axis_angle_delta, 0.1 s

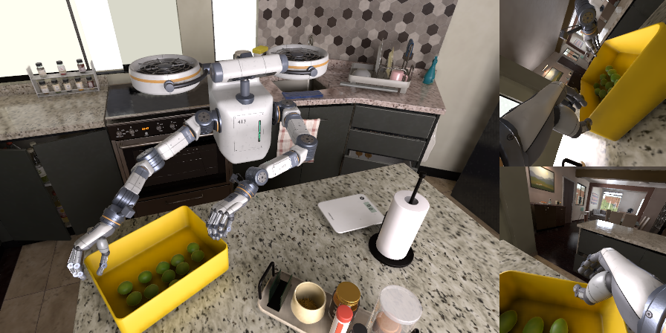R 580 -607 124, 57 -12 -81, 23 -92 30, 27, tips 16 28 123, 21 69 125, 4 72 125, -12 69 122, -27 71 109. L 546 -234 127, 47 -30 -83, -22 87 -43, 28, tips 15 -28 123, 21 -70 125, 4 -72 125, -12 -70 122, -28 -72 109. Camera 1204 -340 879, -77 24 -59, 29 96 1

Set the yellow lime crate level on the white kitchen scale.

right position: 0.0 0.1 -2.2; rotation: 0.05 -0.08 1.00 0.4; gripper: 2.3; thumb: -0.1 0.2 0.2; index: 0.0 -0.5 0.1; middle: 0.0 -0.7 0.1; ring: 0.0 -0.5 0.0; little: 0.0 -0.5 0.0
left position: -0.2 -0.1 -2.2; gripper: 2.3; thumb: -0.1 -0.3 0.1; index: 0.0 0.7 0.0; middle: 0.0 0.7 0.0; ring: 0.0 0.5 0.0; little: 0.0 0.5 0.0
